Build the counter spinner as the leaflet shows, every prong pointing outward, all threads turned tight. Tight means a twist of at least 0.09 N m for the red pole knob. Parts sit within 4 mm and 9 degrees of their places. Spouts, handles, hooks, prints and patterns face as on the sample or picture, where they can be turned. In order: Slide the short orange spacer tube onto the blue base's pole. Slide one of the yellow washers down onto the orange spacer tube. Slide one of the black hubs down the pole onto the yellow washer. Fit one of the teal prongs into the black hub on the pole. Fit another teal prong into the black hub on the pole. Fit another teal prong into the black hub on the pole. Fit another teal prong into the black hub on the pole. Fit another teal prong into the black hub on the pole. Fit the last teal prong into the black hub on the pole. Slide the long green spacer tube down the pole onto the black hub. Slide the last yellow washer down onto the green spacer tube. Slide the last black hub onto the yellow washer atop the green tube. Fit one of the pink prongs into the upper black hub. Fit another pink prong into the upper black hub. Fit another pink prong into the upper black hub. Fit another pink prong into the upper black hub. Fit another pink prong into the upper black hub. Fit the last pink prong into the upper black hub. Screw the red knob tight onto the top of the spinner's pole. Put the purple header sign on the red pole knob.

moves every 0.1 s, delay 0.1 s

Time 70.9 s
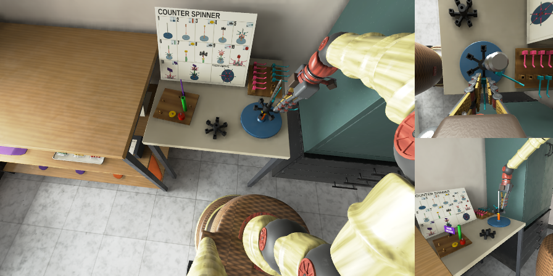C565 R571652356484599505509496600012e557534264

R500520496
R500519496
hold
Re501509506
hold
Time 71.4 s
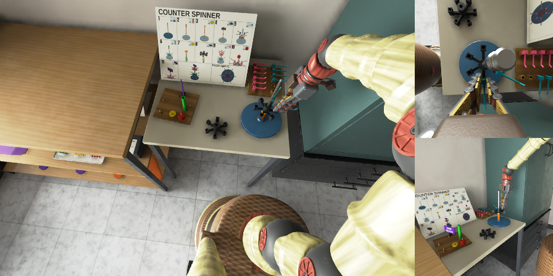C565 R571653357484598506509496600012e557534266

hold
R500516496
R500513497
R500508497
R500502499499499500500
R501498501499494500500
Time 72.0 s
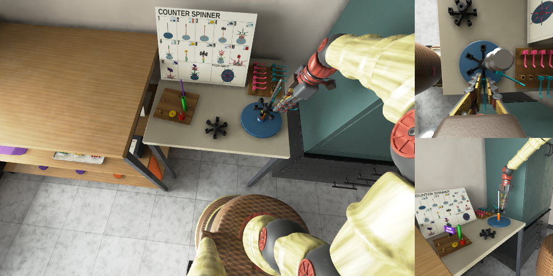C565 R571653357484599505509496600012e557535265

R501496503499488500500
R501496505500484500500
R500497506501482500500
R499498506501482500500
R499498506500482500500
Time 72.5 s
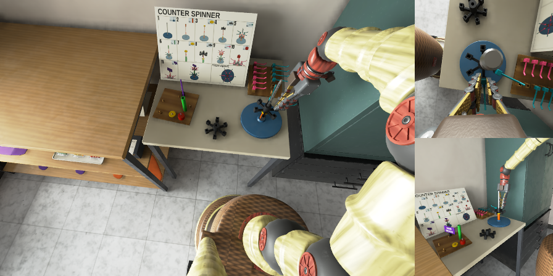C565 R571653359483599500487497599012e558536268

R499498506500481500500
R499498506500481500500
R498499506500482500500
R497499506501482500500
R496499505501482501500
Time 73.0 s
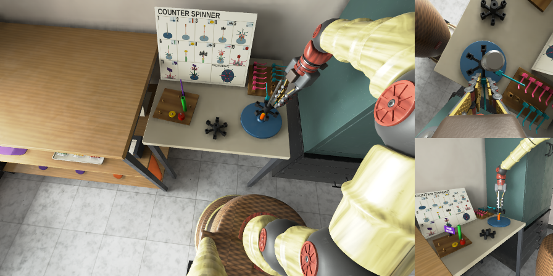C565 R570653362484599494454498589012e558538275

R496498505500482501500
R496498505500482500500
R496499504500482500500
R496498503500484500500
R497498503500487500500
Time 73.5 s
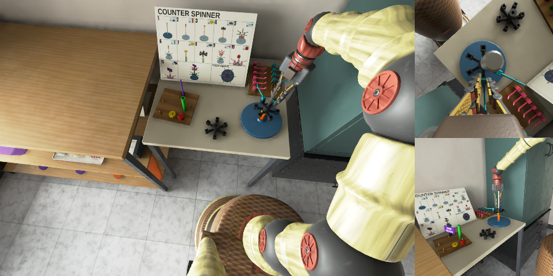C565 R567653365486598489426497568012e558539280

R498499501501491500500
R500499500501495500510
R500498499500498500507
hold
hold
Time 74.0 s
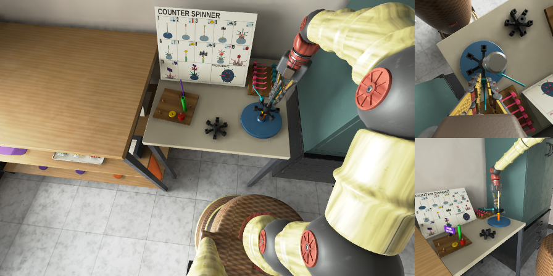C565 R566653367488599487417497556012e557540281

hold
hold
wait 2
R501497499
R501494499
R501488499
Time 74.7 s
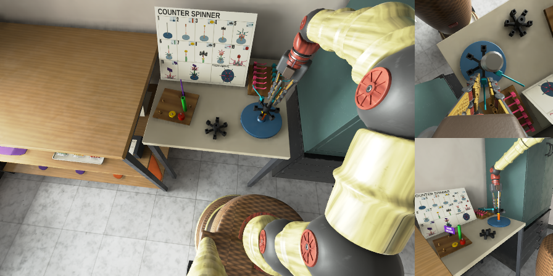C565 R566652367488598487417497556019e557540281

R501482501500501501500
R503481508500506501500
R506483516500511500500
R508488521499514500500
R508492523499517500500
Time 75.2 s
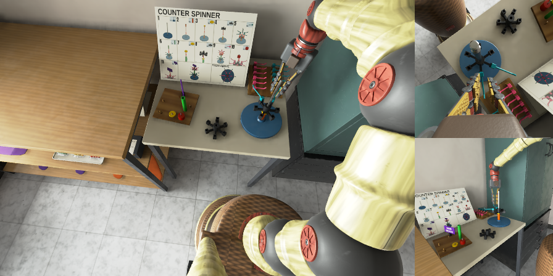C565 R568644372487598489424497565019e558539282

R508497524499518500500
R508499524500518500500
R507503523500518500500
R507505522500518500500
R508508521500518501500
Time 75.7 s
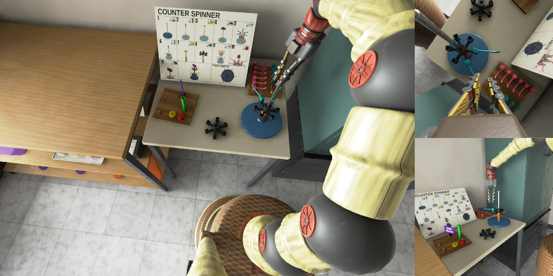C565 R571644385484598491450499586019e561544292

R508510521500518501500
R508512520500518500500
R508513519500518500500
R507514519500518501500
R507514518500518501500
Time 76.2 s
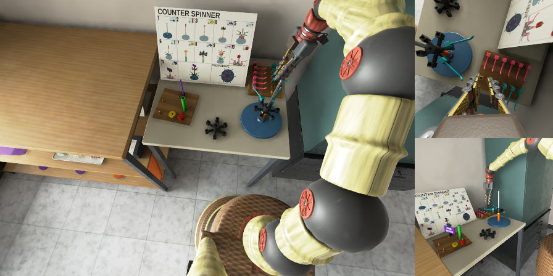C565 R575651396481598496481500598019e564550301

R508514518500517501500
R508513518500517500500
R507512516500513500500
R505511512501509500500
R503507507501505500500
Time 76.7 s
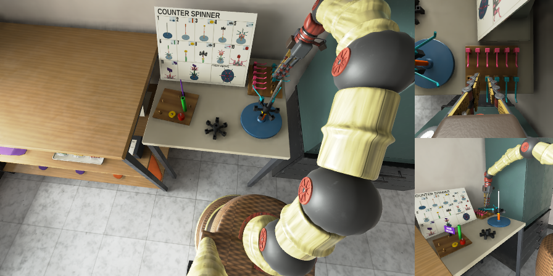C565 R579659406479598501510501600019e567557308

R502503503
hold
hold
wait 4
R500500499
R500502499
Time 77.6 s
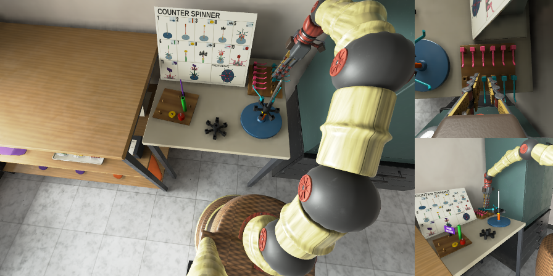C565 R579661408480598502512501599019e568558310

R501507499
R501511499
R501514498
R501512498
R501508499
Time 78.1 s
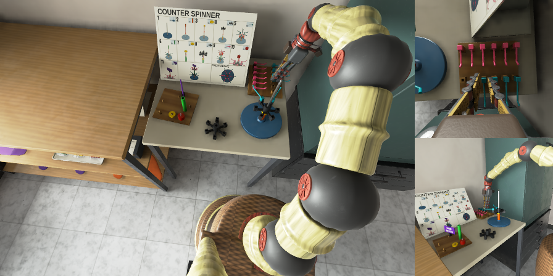C565 R579667408480598502512501599019e568560311

R500503499
hold
hold
R501498499500499500480
hold
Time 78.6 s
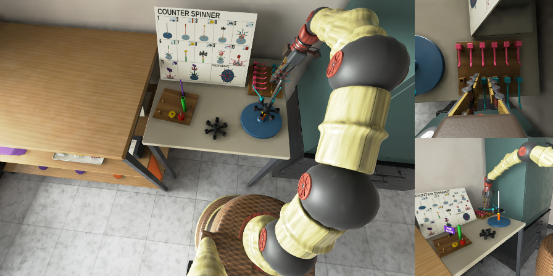C565 R579669408480598502512501599019e569561312

hold
hold
hold
hold
hold
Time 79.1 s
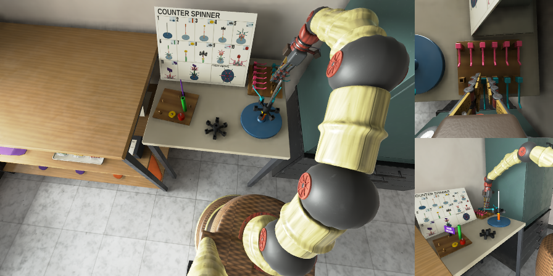C565 R579669408480598502512501599013e569561312

hold
hold
hold
R500496499
R501493499
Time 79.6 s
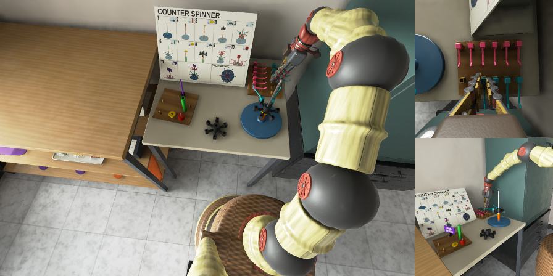C565 R579669408480598502512501599012e569561312

R501486499
R502479498
R501470493
R499465486
R495463474
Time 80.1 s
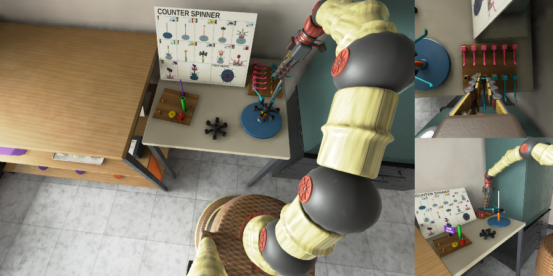C565 R579659406480598502512500599012e568558309

R490465462500500499500
R488468454501500498500
R487472450501500497500
R489481447500499498500
R491490446500499498500
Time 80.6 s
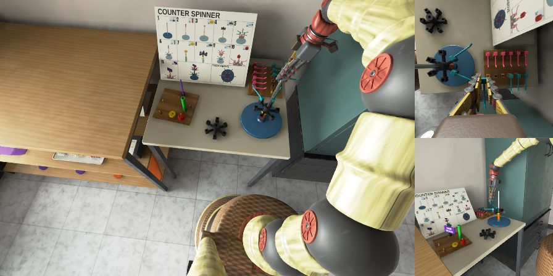C565 R574643385483598505512497599012e562542288

R493499445
R494504447499500499500
R496508456
R498509467
R500508481
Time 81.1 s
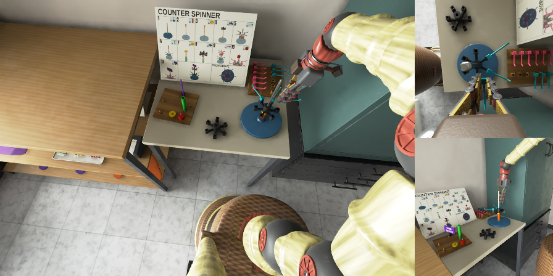C565 R571644360485599505511496599012e556533265

R500504491
hold
hold
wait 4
R501499499
R501500499501499500500
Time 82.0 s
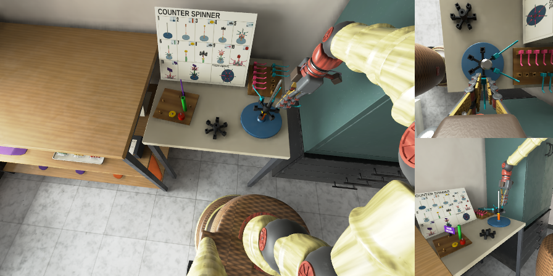C565 R571646356485599504511497599012e556533261

R500502498
R500503498501499499500
R500505499501499499500
R501507499
R501509498
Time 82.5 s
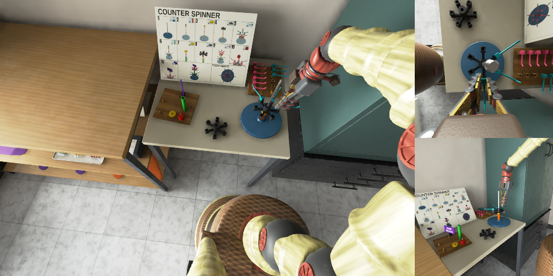C565 R571649356486599505509496599012e556533261

R501511498
R500513497
R500513497
R500515496
R500519496
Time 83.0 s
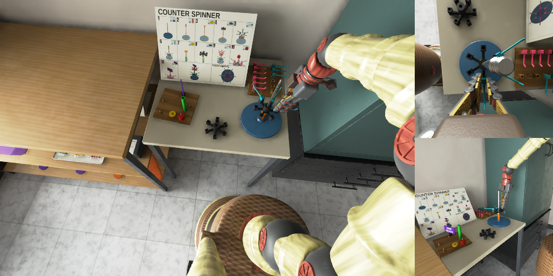C565 R571653356485599507510495599012e556534263

R500519496
R500519496
hold
hold
hold
R500515496
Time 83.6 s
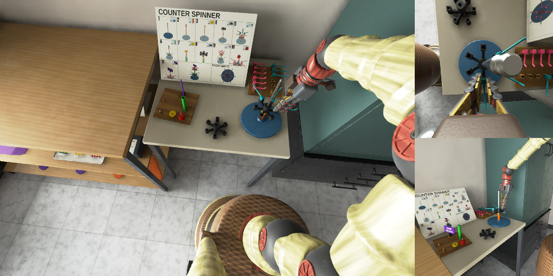C565 R571654357485599507510495599012e557534265

R500513496
R500507497
R500501498499499500500
R501498501500494500500
R501496504500488500500
R501496505500484500500
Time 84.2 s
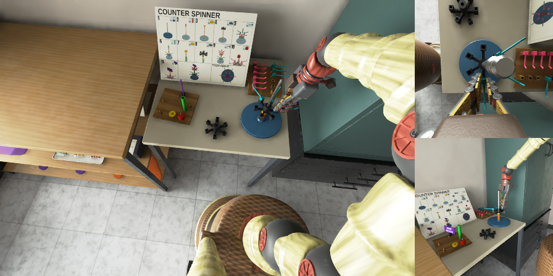C565 R571653357485599505503496600012e557534264

R500497506500482500500
R499498506501481500500
R499497506501481500500
R499498506500482500500
R499498506500482500500
